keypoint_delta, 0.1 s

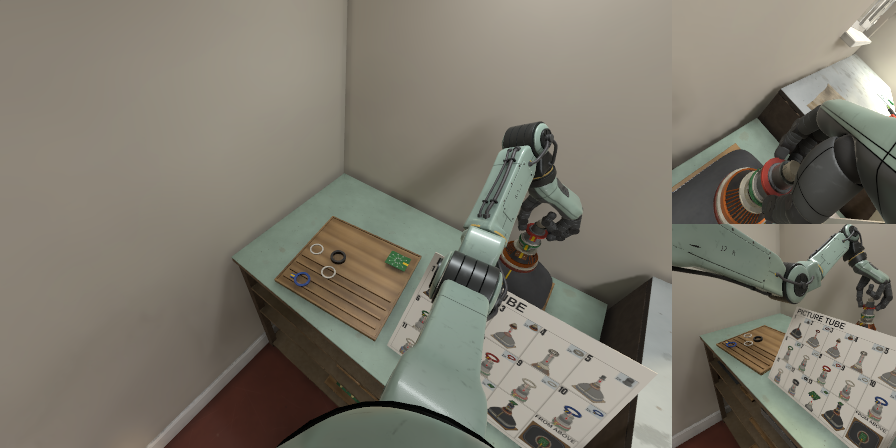R 514 558 515, 1 100 -1, 92 -1 -39, 45, tips 19 23 148, 30 86 149, 8 87 150, -14 52 68. Base. Camera 819, 0 72 69, 100 0 0

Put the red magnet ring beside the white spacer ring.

R500515500514500494487500506t501512498i499495499m500494498r500500500 B500500500
